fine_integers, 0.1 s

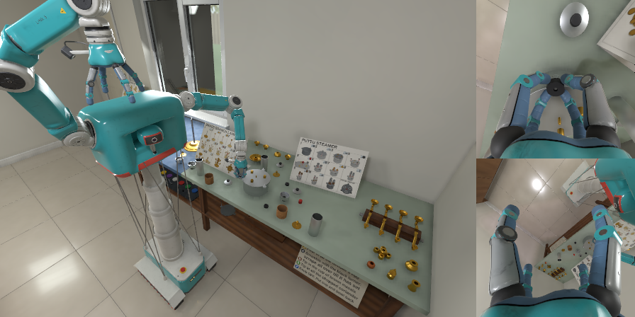R 365 -209 786, 0 0 -100, 0 100 0, 126, tips 0 -73 123, 72 0 123, 0 72 123, -72 0 123. L 331 406 111, 0 0 -100, -96 26 0, 25, tips 0 20 123, 20 0 123, 0 -19 123, -19 0 123. Base. Camera 1002 -485 970, -51 66 -55, 79 61 0
36521,-20922,78622,-10,-31398,-22,12610,0,-7259,12320,7240,0,12327,0,7242,12326,-7242,0,12326,33066,40600,11054,19060,-24968,42,2498,0,1969,12308,1950,0,12323,0,-1868,12301,-1875,0,12296,0,0,0

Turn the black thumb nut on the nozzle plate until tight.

36497,-20935,78629,-11,-31406,-24,12610,0,-7253,12323,7235,0,12329,0,7235,12329,-7235,0,12329,33046,40614,11062,19069,-24966,43,3501,0,2469,12308,2550,0,12323,0,-2568,12301,-2475,0,12296,-3,1,2
